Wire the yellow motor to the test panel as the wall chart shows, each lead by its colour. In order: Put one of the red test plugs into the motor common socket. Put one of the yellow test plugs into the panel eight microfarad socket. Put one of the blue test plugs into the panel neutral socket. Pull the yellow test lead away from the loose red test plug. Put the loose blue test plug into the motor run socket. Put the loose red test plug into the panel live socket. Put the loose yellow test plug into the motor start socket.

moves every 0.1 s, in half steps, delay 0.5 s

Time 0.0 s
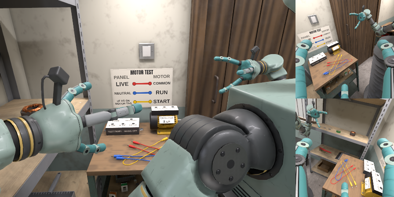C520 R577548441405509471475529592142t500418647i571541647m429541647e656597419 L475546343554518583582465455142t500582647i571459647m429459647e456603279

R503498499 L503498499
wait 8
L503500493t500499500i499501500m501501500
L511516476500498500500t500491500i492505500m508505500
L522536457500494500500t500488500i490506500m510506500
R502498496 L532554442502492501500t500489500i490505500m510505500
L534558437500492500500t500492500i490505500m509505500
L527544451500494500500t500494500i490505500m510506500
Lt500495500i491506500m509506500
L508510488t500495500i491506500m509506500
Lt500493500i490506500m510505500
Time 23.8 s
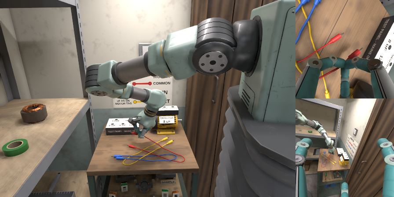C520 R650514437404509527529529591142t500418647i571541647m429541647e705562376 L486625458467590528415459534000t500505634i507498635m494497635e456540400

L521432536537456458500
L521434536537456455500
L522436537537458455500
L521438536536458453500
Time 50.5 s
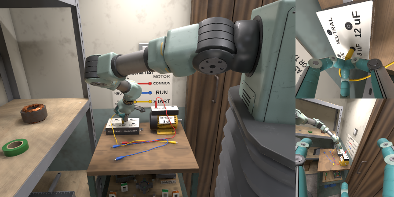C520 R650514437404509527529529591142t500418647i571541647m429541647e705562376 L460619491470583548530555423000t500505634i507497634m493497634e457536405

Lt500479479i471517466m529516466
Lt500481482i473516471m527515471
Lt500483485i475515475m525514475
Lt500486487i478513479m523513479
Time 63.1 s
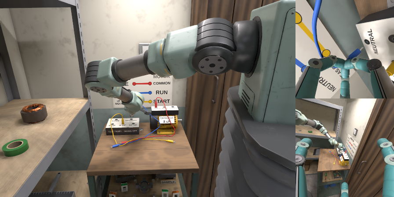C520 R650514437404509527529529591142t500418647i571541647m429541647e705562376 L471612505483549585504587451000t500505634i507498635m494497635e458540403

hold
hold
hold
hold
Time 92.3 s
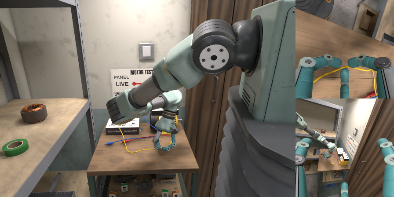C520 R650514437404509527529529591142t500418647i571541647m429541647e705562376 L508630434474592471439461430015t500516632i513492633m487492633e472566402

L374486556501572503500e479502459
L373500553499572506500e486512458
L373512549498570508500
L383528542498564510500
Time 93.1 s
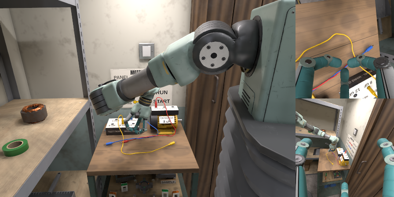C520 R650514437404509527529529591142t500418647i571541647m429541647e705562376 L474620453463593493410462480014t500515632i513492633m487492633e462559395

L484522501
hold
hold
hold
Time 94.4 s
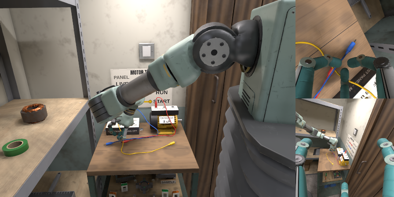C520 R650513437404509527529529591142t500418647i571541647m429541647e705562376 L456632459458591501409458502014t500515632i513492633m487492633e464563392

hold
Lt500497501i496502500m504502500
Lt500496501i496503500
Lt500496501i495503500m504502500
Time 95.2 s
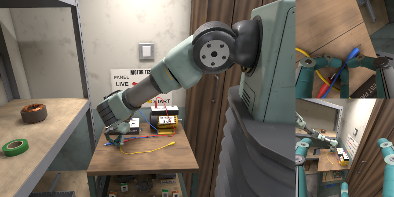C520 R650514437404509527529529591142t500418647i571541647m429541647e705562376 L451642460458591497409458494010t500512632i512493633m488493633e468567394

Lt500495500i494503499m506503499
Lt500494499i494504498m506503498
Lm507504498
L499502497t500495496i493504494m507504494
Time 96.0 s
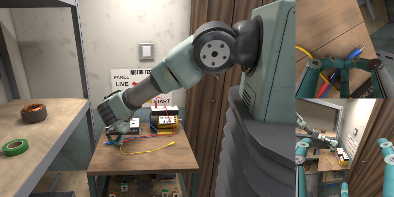C520 R650514437404509527529529591142t500418647i571541647m429541647e705562376 L451642460458591497409458494000t500506635i506496636m493496635e468567394

L499450497m530517462
L499440497i469517461e486482498
L499448497e489486499
hold
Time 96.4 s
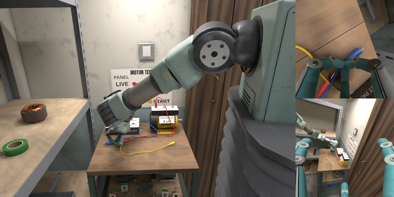C520 R650514437404509527529529591142t500418647i571541647m429541647e705562376 L451642460458591497409458494000t500505634i507497635m493497635e468567394

hold
hold
hold
L504476500505498494500
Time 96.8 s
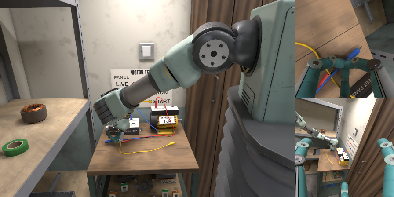C520 R650513437404509527529529591142t500418647i571541647m429541647e705562376 L451635460458591497409458494000t500505634i507497635m493497635e465564393

L510454502510494487500
L520428509520492476500
L534414516526490468500
L552400527531486457500
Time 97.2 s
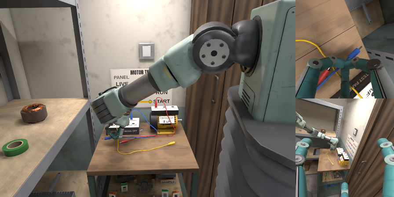C520 R650514437404509527529529591142t500418647i571541647m429541647e705562376 L451633459458591497409458494000t500505634i507497635m493497635e465563393

L567396536535484450500
L579394544534484446500e476464484
L586398547536484442500e486482487
L593402551534484441500e496498494
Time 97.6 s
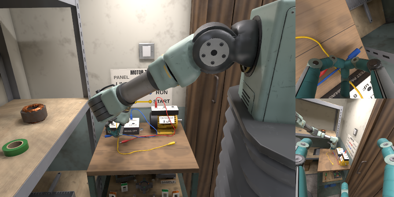C520 R650514437404509527529529591142t500418647i571541647m429541647e705562376 L453626461465594501407465489000t500505634i507497635m493497635e460558390

L596406554533482438500
L598410555532482438500
L602414557532484438500
L603420558530484437500
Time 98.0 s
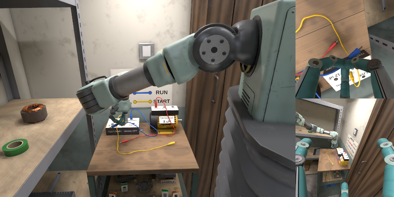C520 R650514437404509527529529591142t500418647i571541647m429541647e705562376 L463612467489598516403492478000t500505634i507498635m493497635e455551387

L605426558528486436500
L606432561527486433500e550566526
L608440562525488432500e561576531
L612450564525488432500e574584535
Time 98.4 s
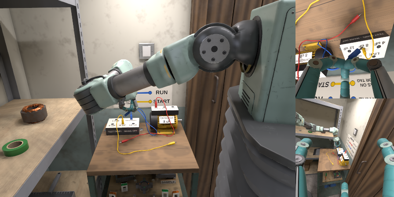C520 R650514437404509527529529591142t500418647i571541647m429541647e705562376 L479598475517593533408528471000t500505634i507498635m493497635e456553387

L612466564524490436500e586588538
L603494558519492445500
L592520550514496456500
L565544535508498473500
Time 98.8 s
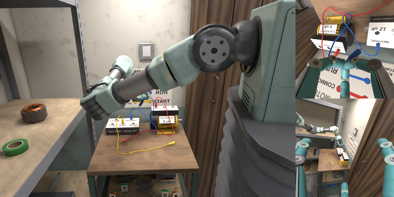C520 R650513437404509527529529591142t500418647i571541647m429541647e705562376 L495587485543577548426560470000t500505634i507498635m493497635e462561390

L542554520
L521544508
hold
hold
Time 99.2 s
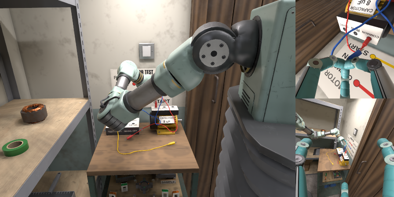C520 R650514437404509527529529591142t500418647i571541647m429541647e705562376 L512582495562553557451584475000t500505634i507498635m493497634e474574394

hold
hold
hold
L502498501501498494500
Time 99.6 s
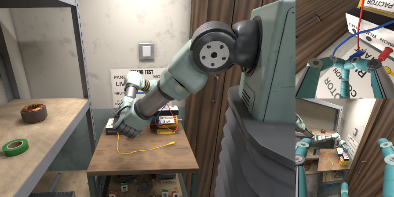C520 R650514437404509527529529591142t500418647i571541647m429541647e705562376 L519588499566546559459588477000t500505634i507498635m493497635e480579395

L503498504500494487500
L505502504500494480500
L506508505500492480500
L505508503501496485500
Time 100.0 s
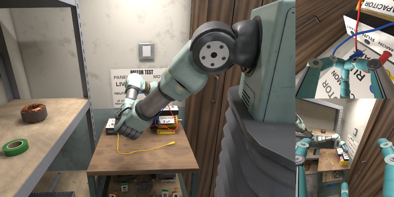C520 R650514437404509527529529591142t500418647i571541647m429541647e705562376 L520590499566546559459588477000t500505634i507498635m493497635e481580395

hold
hold
hold
hold
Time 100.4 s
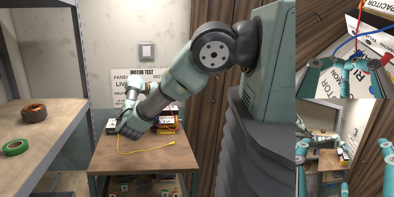C520 R650514437404509527529529591142t500418647i571541647m429541647e705562376 L520590499568542560465591476000t500505634i507498635m493497634e483582395

hold
L501506498496498498500
L503514499495496497500
L504520497
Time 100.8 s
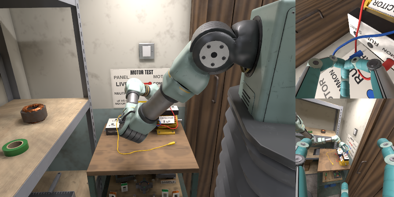C520 R650514437404509527529529591142t500418647i571541647m429541647e705562376 L521591500569538561470592475000t500505634i507498635m493497634e485583395

L502520496496498498500
L502514496
hold
hold
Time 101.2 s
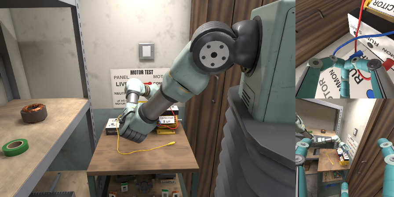C520 R650514437404509527529529591142t500418647i571541647m429541647e705562376 L521592500569539561471592474000t500505634i507498635m493497634e485583395

hold
hold
hold
hold
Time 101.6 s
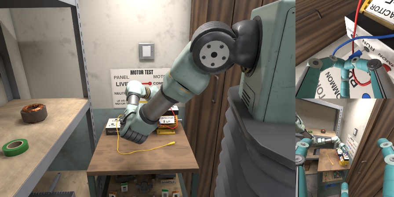C520 R650514437404509527529529591142t500418647i571541647m429541647e705562376 L521594500569539562472592473000t500504634i507498635m493497635e486584394

hold
hold
hold
hold
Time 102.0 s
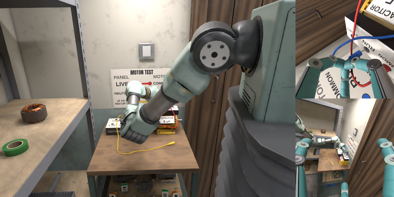C520 R650514437404509527529529591142t500418647i571541647m429541647e705562376 L521595500569539562472592473000t500504634i507497635m493497635e486584394

hold
hold
hold
hold
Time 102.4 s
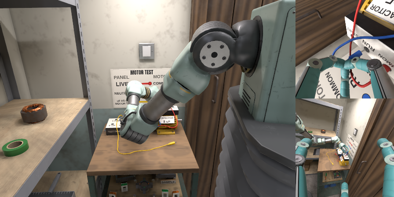C520 R650514437404509527529529591142t500418647i571541647m429541647e705562376 L521594500569539562472592473000t500504634i507497635m493497635e486584394

hold
L499496497
L499490497
L497488496
L496488494
Le503500504
L496496494
L497504496
L499510497
L501510498
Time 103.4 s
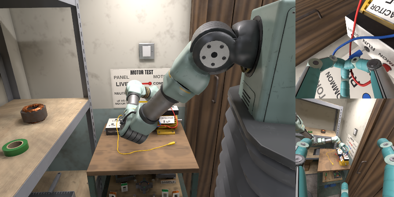C520 R650514437404509527529529591142t500418647i571541647m429541647e705562376 L521594500568539561472592472000t500504634i507498635m493497635e485583394

hold
hold
hold
L501494498
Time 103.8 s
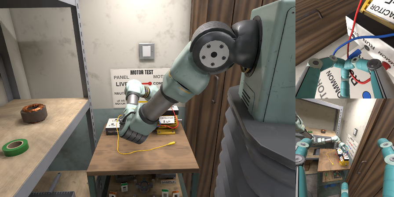C520 R650513437404509527529529591142t500418647i571541647m429541647e705562376 L520594499569539561472592472000t500504634i507498635m493497635e485583394

L501486498
L500482496497500505500
L498482495497500507500
L495488491496500509500
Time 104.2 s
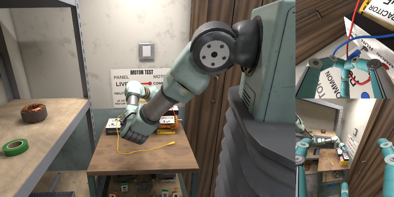C520 R650514437404509527529529591142t500418647i571541647m429541647e705562376 L520594500569539562472592473000t500504634i507497635m493497635e486584394

L495496491496500509500
hold
hold
hold
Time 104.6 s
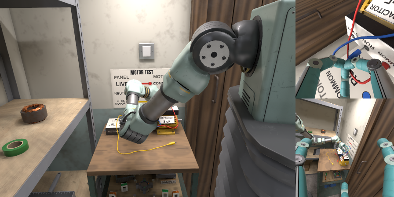C520 R650514437404509527529529591142t500418647i571541647m429541647e705562376 L520593499568541561471591472000t500504634i507498635m493497635e484583394

hold
hold
L499498497502502501500
L499502497504502500500
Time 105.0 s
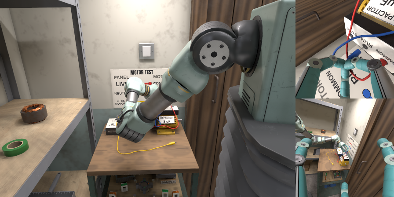C520 R650513437404509527529529591142t500418647i571541647m429541647e705562376 L519593499566544560467590470000t500504634i507498635m493497635e483582394

L499508497
L501512498
L501510498503500499500
hold
hold
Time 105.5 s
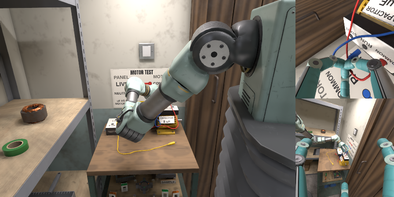C520 R650514437404509527529529591142t500418647i571541647m429541647e705562376 L519593499566545560467590470000t500504634i507498635m493497635e483581394

hold
hold
L499500497495500506500
L501502498488500512500
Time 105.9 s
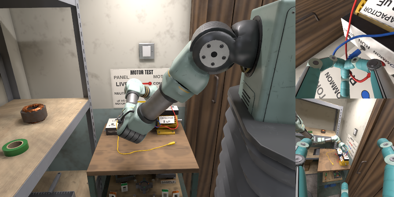C520 R650514437404509527529529591142t500418647i571541647m429541647e705562376 L519595499567543561467590472000t500504634i507498635m493497635e484583394

L501502498481502522500
L503502499474502527500
L502502501471500533500
L502502501469500534500e481452551
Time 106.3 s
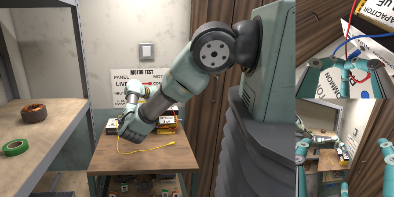C520 R650514437404509527529529591142t500418647i571541647m429541647e705562376 L519595499567543561467590473000t500504634i507498635m493497635e484583394

L502502501469500534500
L502500501469500534500
L500502500469500534500t500476476
L501504498469498532500
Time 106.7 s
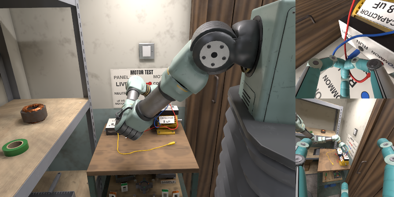C520 R650514437404509527529529591142t500418647i571541647m429541647e705562376 L519596499562555556458584465000t500504634i507497635m493497634e480577398

L499512497477498525500
L499520497
L497526496494500508500
L497532496
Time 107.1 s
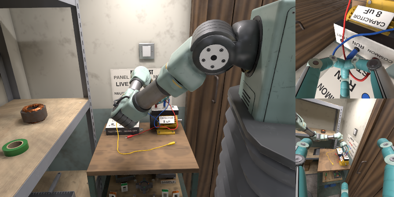C520 R650514437404509527529529591142t500418647i571541647m429541647e705562376 L520596499551573546445568453000t500504634i507497635m493497634e478570406

L498536495
L497538496
L498536495
hold
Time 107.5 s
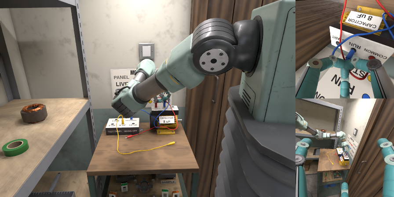C520 R650514437404509527529529591142t500418647i571541647m429541647e705562376 L519597499541583538438556446000t500504634i507497635m493497634e478566410

Li469518462
Lm530518463
Lt500479478i470517465m529517466
Lt500481481i472516469m527516470
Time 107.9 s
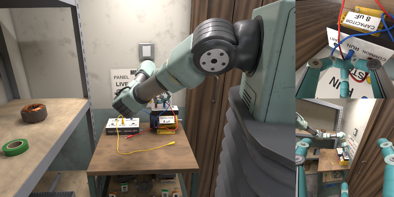C520 R650513436404509527529529591142t500418647i571541647m429541647e705562376 L519599499541583538437556446000t500503634i507497634m493496634e478566410

L497530496t500483484i474515474m525515475
L499520497t500483485i474515476m524515476
L499508497t500483484i474515474m525515475
L499498497m525515474
L499490497t500482483i473516473m526516473
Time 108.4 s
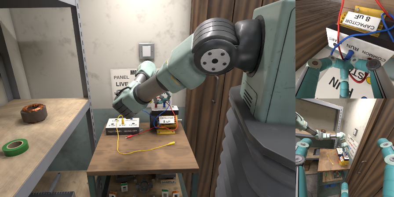C520 R651514436404509527529529591142t500418647i571541647m429541647e705562376 L519599499541583539437556446000t500503633i507496634m493495634e478567410

L499486497i473516471m526516472
L500486496t500481482i472516471
L500486496t500480481i472516470m527516470
hold
Lt500487486i478512478m520512478
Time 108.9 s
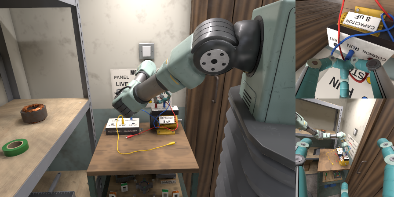C520 R650514437404509527529529591142t500418647i571541647m429541647e705562376 L519598499540584537437555445000t500503633i507496634m493496634e478566411

Lt500500494i493503491m506504491
L501492498500500500500t500510499i505496498m495497498
Lt500509500i507495499m493495499
Li507495501
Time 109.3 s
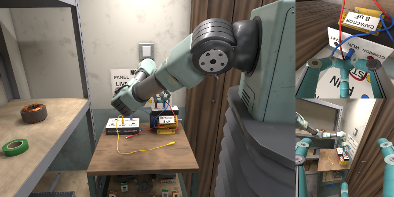C520 R650514437404509527529529591142t500418647i571541647m429541647e705562376 L519597499540584537436554445000t500503634i507497634m493496634e477565411

Li504498501m496498501
Lt500501500i501499500m499499500
Lt500504500i503498500m497498500
L500496496t500505500i504497500m496497500
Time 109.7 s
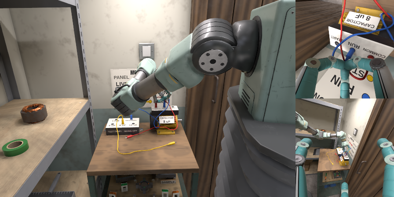C520 R650513437404509527529529591142t500418647i571541647m429541647e705562376 L519596499540584537437554445006t500512632i510495632m490495632e477564411

L497492492i504498500
L491486487
L483478481t500503499i503498500m497499500
L473472472t500504500i503498500m497499500e476488484
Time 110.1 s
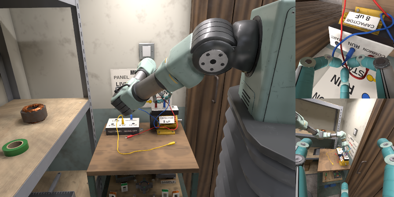C520 R650514437404509527529529591142t500418647i571541647m429541647e705562376 L519597499540584537436554445015t500515633i514492633m487492632e477564411

L468468465502502501500t500503500m497499500e471484477
L465474461506510507500e469486472
L462484458510522516500e469488468
L464498459515534525500
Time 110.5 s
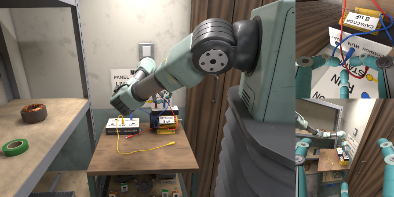C520 R650514437404509527529529591142t500418647i571541647m429541647e705562376 L518595498540584537436554445024t500520633i518490633m483490632e476563410

L468508461519542531500
L471514462521548536500
L472518465521550539500
L476522467521552539500
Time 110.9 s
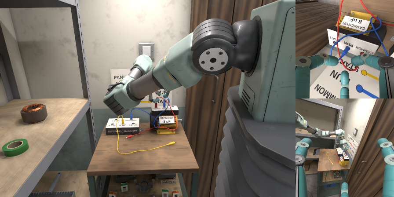C520 R650513437404509527529529591142t500418647i571541647m429541647e705562376 L514592494540584537435554447029t500523633i520488633m480489633e472562407

L478524467519552540500
L479526470517554539500e496512476
L479526470517554539500
L478530472516554541500
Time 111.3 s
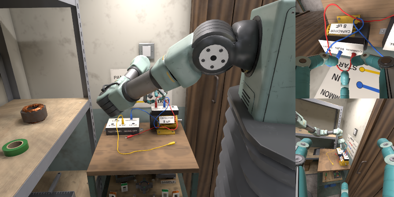C520 R650514437404509527529529591142t500418647i571541647m429541647e705562376 L508594487533587537415545472029t500523633i520488633m480489633e466560400

L480530473514554540500
L481530475514554540500
L481532475512554541500
L481532475512554541500e500512480
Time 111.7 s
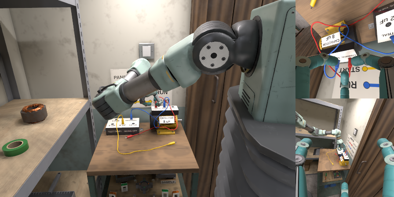C520 R650514437404509527529529591142t500418647i571541647m429541647e705562376 L504597484526589538405530497030t500523633i520488633m480489633e465561397

L481532475510554540500
L482534476510554540500
L483534479507556541500
L483538479505556540500
